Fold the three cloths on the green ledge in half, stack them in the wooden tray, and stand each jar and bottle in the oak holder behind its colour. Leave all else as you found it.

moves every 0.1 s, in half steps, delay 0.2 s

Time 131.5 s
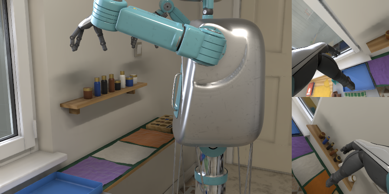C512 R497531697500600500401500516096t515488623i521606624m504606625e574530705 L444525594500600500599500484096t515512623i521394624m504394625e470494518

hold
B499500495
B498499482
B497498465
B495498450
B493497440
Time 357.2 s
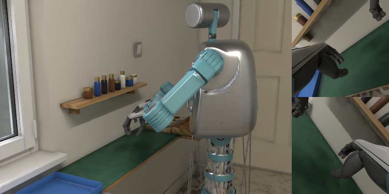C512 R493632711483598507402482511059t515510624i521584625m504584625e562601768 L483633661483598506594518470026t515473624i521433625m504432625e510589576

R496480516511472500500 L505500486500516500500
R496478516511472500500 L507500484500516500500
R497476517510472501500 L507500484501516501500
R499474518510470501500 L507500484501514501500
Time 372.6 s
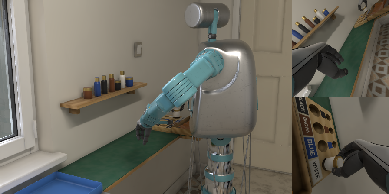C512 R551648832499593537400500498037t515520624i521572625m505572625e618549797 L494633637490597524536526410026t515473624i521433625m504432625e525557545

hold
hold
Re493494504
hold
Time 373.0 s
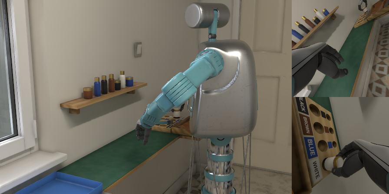C512 R551648832500593537400500498037t515520624i521572625m505572625e617548797 L494633637490597524536526410026t515473624i521433625m504432625e525557545

Rt501513498i499492498m500495499e490492504 Le499502501
hold
Re492494503
hold
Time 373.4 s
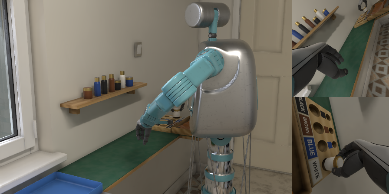C512 R551648832500593537400501498037t515520624i521572625m504572625e616546798 L494633637490597524536526410026t515473624i521433625m504432625e525557545

Re487490504 Le497498500
hold
Re489492503 Le499500501
hold
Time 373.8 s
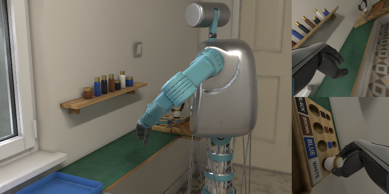C512 R551648832500593537400501498037t515520624i521572625m504572625e614545799 L494633637490597524535526410026t515473624i521433625m504432625e525557545

Re487492504 Le500500500
hold
Re489492503 Le499500501
hold
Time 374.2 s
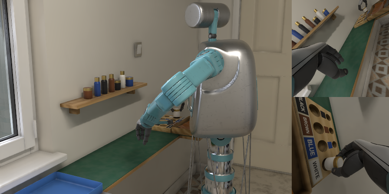C512 R551648832500593537400500498037t515520624i521572625m504572625e612543799 L494633637490597524535526410026t515473624i521433625m504432625e525557545

Re487492504 Le499500501
hold
hold
R499500501
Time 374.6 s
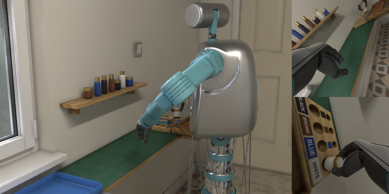C512 R551648832500593537400500498037t515520624i521572625m504572625e609542800 L494633637490597524536526410026t515473624i521433625m504432625e525556545

R501504501
R501506501
R501506501
R501508501
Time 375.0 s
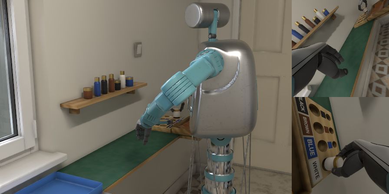C512 R551648832500593537400500498037t515520624i521572625m504572625e609542800 L494633638490597524535526410026t515473624i521433625m504432625e525556545

R500510500
R500510500
R500510500
R500512500
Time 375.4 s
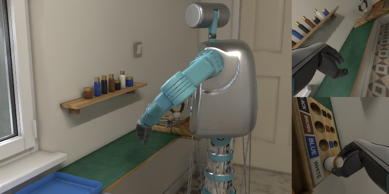C512 R551650832500593537400500498037t515520624i521572625m504572625e608544800 L494633637490597524536526410026t515473624i521433625m504432625e525556545

R500512500
R500512500
R500510500
R501510499
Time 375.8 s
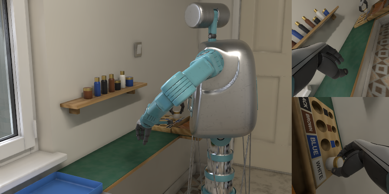C512 R551653832500593537400500498037t515520624i521572625m504572625e607546800 L494633637490597524536526410026t515473624i521433625m504432625e525556545

R503508500
R501506501
R500506500
R500500500
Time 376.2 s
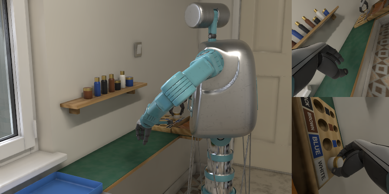C512 R551655832500593537400500498037t515520624i521572625m504572625e607547801 L494633637490597524536526410026t515473624i521433625m504432625e525556545

hold
hold
hold
hold
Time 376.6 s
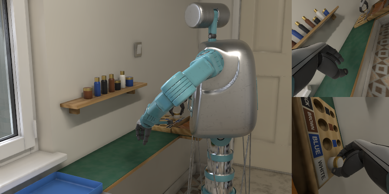C512 R551655832500593537400500498037t515520624i521572625m504572625e607547801 L494633637490597524536526410026t515473624i521433625m504432625e525556545

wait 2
Rt501506499i500497499m500498499
Rt500499500i500501500m500501500
hold
Rt500498500i500501500m500502500
Rt500498500i500502500m500502500
Rt500497500i500503500m500504500
Rt500493500i500508500m500508500
Rt500495500
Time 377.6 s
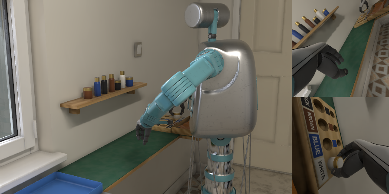C512 R551655832500593537400500498044t515517624i521575625m504575625e607547800 L494633637490597524536526410026t515473624i521433625m504432625e525556545

hold
hold
hold
hold
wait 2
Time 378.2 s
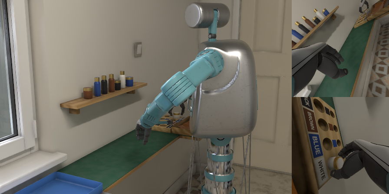C512 R551655832500593537400500498055t515512624i521582625m504582625e607547801 L494633637490597524536526410026t515473624i521433625m504432625e525556545

hold
R500492500
R500482500
R500468500
R500458500
R499450496500498500500
R493442487
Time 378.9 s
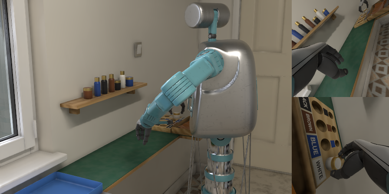C512 R551650832500593537400500498055t515512624i521582625m504582625e609542800 L494633637490597524536526410026t515473624i521433625m504432625e525556545

R484436476500496500500
R477432464501492501500
R473432457501492501500
R470434454500492500500
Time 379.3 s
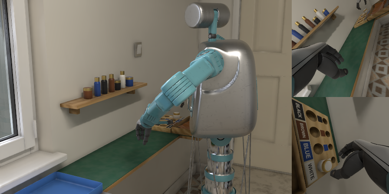C512 R549637828499593537400500496055t515512624i521582625m504582625e611531798 L494633637490597524536526410026t515473624i521433625m504432625e525556545

R467436454500492500500
R465434455500492500500
R463436455500494500500
R460440455499494501500
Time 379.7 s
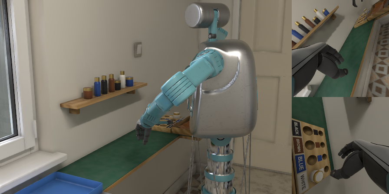C512 R542623819496593538401500490055t515512624i521582625m504582625e607516795 L494633637490597524536526410026t515473624i521433625m504432625e525556545

R457442455499494501500
R457442455500494500500
R454442455500494500500e454440467
R453444454
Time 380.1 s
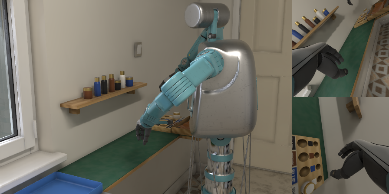C512 R534610809495593537401500485055t515512624i521582625m504582625e599504790 L494633637490597524536526410026t515473624i521433625m504432625e525556545

R454444453500494500500
R455444454500494500500
R457444453499492501500
R458446454499492501500
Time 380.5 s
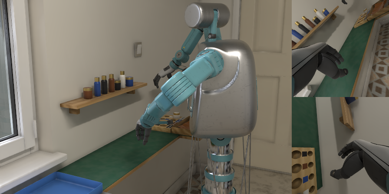C512 R524597799493593537402500481055t515512624i521582625m504582625e590492781 L494633637490597524536526410026t515473624i521433625m504432625e525556545

R464452460500494500500
R470458468500494500500e494476472
R474462472500494500500e511488486
R480464478499494501500e518494493
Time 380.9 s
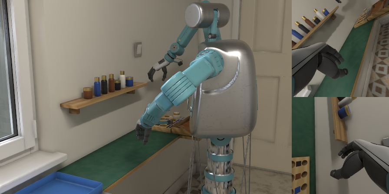C512 R516587790492593537403501477055t515512624i521582625m504582625e587484773 L494633637490597524536526410026t515473624i521433625m504432625e525556545

R486468480499494501500e518496495
R486470480500492500500e517498497
R487472482500492500500e514498497
R487472482500492500500e511498497
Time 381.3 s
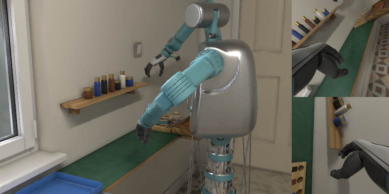C512 R512579785490593536404500472055t515512624i521582625m504582625e590483771 L494633637490597524536526410026t515473624i521433625m504432625e525556545

R486470480500492500500e513498498
R484468479500492500500e518506507
R486466478500490500500e526518522
R483462472499488499500e527532538
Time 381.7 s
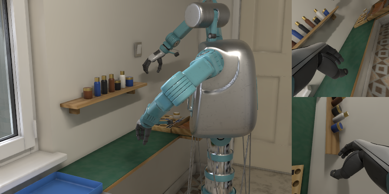C512 R508573780487593536406500467055t515512624i521582625m504582625e593483771 L494633637490597524536526410026t515473624i521433625m504432625e525556545

R474454461499486499500e519542546
R464452451500488500500e498538540
R455462443500492500500e471518522
R450476437500494500500e449500504
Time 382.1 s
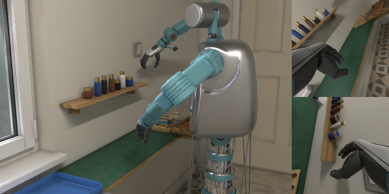C512 R503564773485593534409500458055t515512624i521582625m504582625e596490779 L494633638490597524535526410026t515473624i521433625m504432625e525556545

R448488433e436494494
R447492434e432494490
R445494433499500501500e429496487
R444496434e428500485
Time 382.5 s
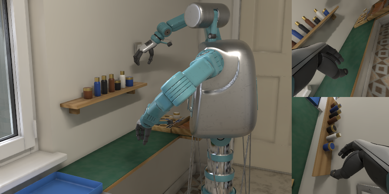C512 R493559760484593534410501455055t515512624i521582625m504582625e583490778 L494633637490597524536526410026t515473624i521433625m504432625e525556545

R441498437e425506486
R443500441e426514487
R446504450e432520490
R451508458e439526494
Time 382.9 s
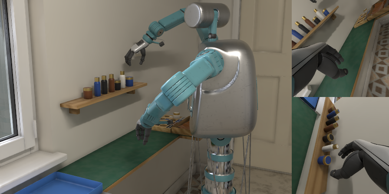C512 R481558746484593534410501456055t515512624i521582625m504582625e567491775 L494633637490597524536526410026t515473624i521433625m504432625e525556545

R459508468e449524495
R467508476e462522496
R477506483e472520500
R484504490e480518503
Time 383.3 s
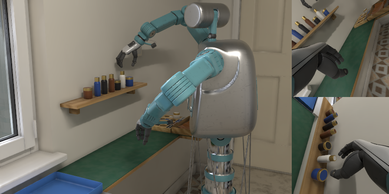C512 R471560737484593534410501456055t515512624i521582625m504582625e556496773 L494633637490597524536526410026t515473624i521433625m504432625e525556545

R493502496e492510503
hold
R500500500
hold
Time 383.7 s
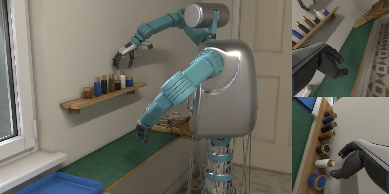C512 R468561735484593534410500456055t515512624i521582625m504582625e553498774 L494633637490597524536526410026t515473624i521433625m504432625e525557545

Rt500506500i500495500m500495500
R499504499e496506504
R497508500t500506500i500495500m500495500e493512507
R497510500t500504500i500495500m500495500e492516509
R496510501t500503500i500498500m500499500e493514507
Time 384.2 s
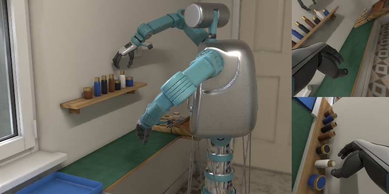C512 R468561735484593533411500455046t515517624i521577625m504578625e553499774 L494633637490597524535526410026t515473624i521433625m504432625e525556545

R497510500t500500501m500498500e493514507
R497510500t500501500i500499500m500499500e494512506
R497512500t500506499i500496500m500496499e494512506
R497512500t500502499i500500501m500499499e496508504
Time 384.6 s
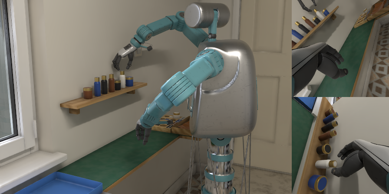C512 R467563735484593534410500455042t515519625i521575625m504575625e551502776 L494633637490597524536526410026t515473624i521433625m504432625e525556545

R499512501i500500501m500499500e496510504
R500512500t500498500i500501500e494512506
R499512499e494512506
R497512500e496510504
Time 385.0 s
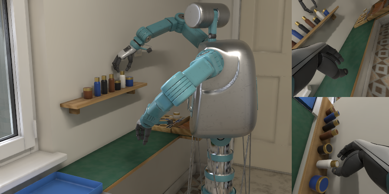C512 R467566735484593534410500455038t515521624i521574626m504574625e550505777 L494633637490597524536526410026t515473624i521433625m504432625e525556545

R500512500e496514507
R500510500e496514507
R500510500e496514507
R500508500e496514507
